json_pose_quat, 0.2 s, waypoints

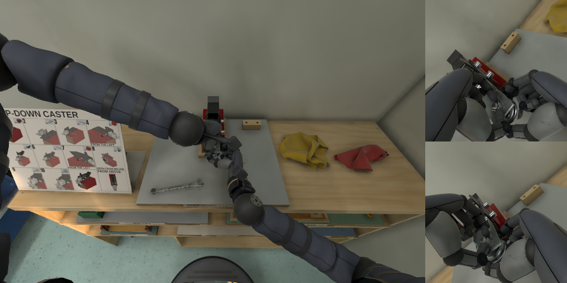R 475 -4 145, 61 75 -25, 77 -63 -1, 23, tips 15 20 124, 15 71 125, 6 45 63, -10 43 56, -22 42 51. L 478 -2 160, 4 -2 -100, -93 37 -5, 8, tips 22 -30 106, 18 -61 108, 7 -45 63, -10 -43 56, -22 -41 51. Base. Head 0 50. Camera 128 0 607, 64 0 -77, 0 -100 0
{"right": {"position": [0.475, -0.004, 0.145], "rotation": [0.265, -0.716, -0.336, -0.551], "gripper": 0.023, "thumb": [0.015, 0.020, 0.124], "index": [0.015, 0.071, 0.125], "middle": [0.006, 0.045, 0.063], "ring": [-0.010, 0.043, 0.056], "little": [-0.022, 0.042, 0.051]}, "left": {"position": [0.478, -0.002, 0.160], "rotation": [0.011, -0.560, 0.828, -0.021], "gripper": 0.008, "thumb": [0.022, -0.030, 0.106], "index": [0.018, -0.061, 0.108], "middle": [0.007, -0.045, 0.063], "ring": [-0.010, -0.043, 0.056], "little": [-0.022, -0.041, 0.051]}, "base": [0.000, 0.000, 0.000], "head": [0.000, 0.872]}

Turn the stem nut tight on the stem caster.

{"right": {"position": [0.474, -0.004, 0.145], "rotation": [0.266, -0.715, -0.336, -0.553], "gripper": 0.009, "thumb": [0.017, 0.038, 0.120], "index": [0.018, 0.053, 0.121]}, "left": {"position": [0.477, -0.002, 0.165], "rotation": [0.012, -0.565, 0.825, -0.021], "gripper": 0.006, "thumb": [0.018, -0.032, 0.107], "index": [0.018, -0.062, 0.109], "middle": [0.007, -0.044, 0.069], "ring": [-0.010, -0.042, 0.061], "little": [-0.021, -0.039, 0.056]}, "base": [0.000, 0.000, 0.001], "head": [-0.003, 0.872]}
